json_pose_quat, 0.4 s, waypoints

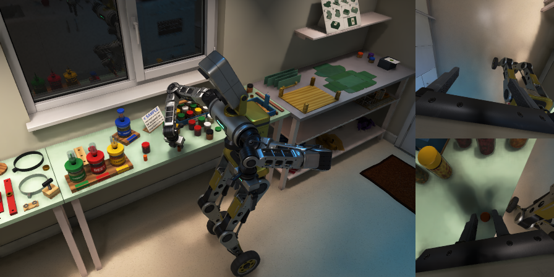R 216 -326 42, -37 -33 -87, -67 74 0, 33. L 221 413 335, 0 0 -100, 0 -100 0, 110. Base. Camera 739 1123 1307, -35 -70 -62, -90 44 1
{"right": {"position": [0.216, -0.326, 0.042], "rotation": [0.240, 0.346, -0.902, 0.094], "gripper": 0.033}, "left": {"position": [0.221, 0.413, 0.335], "rotation": [0.001, -1.000, 0.000, 0.000], "gripper": 0.110}, "base": [0.000, 0.000, 0.000]}

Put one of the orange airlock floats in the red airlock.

{"right": {"position": [0.219, -0.326, 0.046], "gripper": 0.018}}
